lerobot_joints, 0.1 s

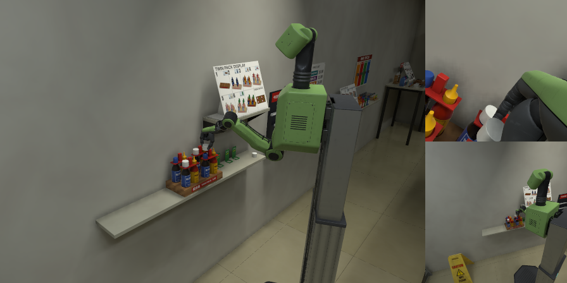R joints 6 23 126 -89 35, 502 -287 226, 20 -4 -98, 87 -46 20, 19, tips 15 22 124, 15 67 126, 6 45 65, -10 42 58. Torso joints 822. Base. Camera 81 1209 844, 23 -91 -36, -97 -25 2
{"j1.pos": 6.4, "j2.pos": 22.7, "j3.pos": 126.1, "j4.pos": -89.0, "j5.pos": 35.3, "grip.pos": 19, "thumb_x.pos": 15.1, "thumb_y.pos": 22.4, "thumb_z.pos": 124.3, "index_x.pos": 14.9, "index_y.pos": 67.2, "index_z.pos": 125.9, "middle_x.pos": 6.5, "middle_y.pos": 44.7, "middle_z.pos": 65.2, "ring_x.pos": -9.7, "ring_y.pos": 41.9, "ring_z.pos": 58.1, "t1.pos": 822.0, "forward.pos": 0.0, "left.pos": 0.0, "turn_left.pos": 0.0}

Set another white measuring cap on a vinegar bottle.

{"j1.pos": 6.6, "j2.pos": 22.8, "j3.pos": 125.3, "j4.pos": -88.4, "j5.pos": 35.3, "grip.pos": 3, "thumb_x.pos": 15.3, "thumb_y.pos": 28.7, "thumb_z.pos": 123.2, "index_x.pos": 15.7, "index_y.pos": 60.5, "index_z.pos": 124.6, "middle_x.pos": 6.5, "middle_y.pos": 44.8, "middle_z.pos": 64.7, "ring_x.pos": -9.7, "ring_y.pos": 41.9, "ring_z.pos": 58.2, "t1.pos": 822.0, "forward.pos": -0.2, "left.pos": 0.0, "turn_left.pos": 0.0}
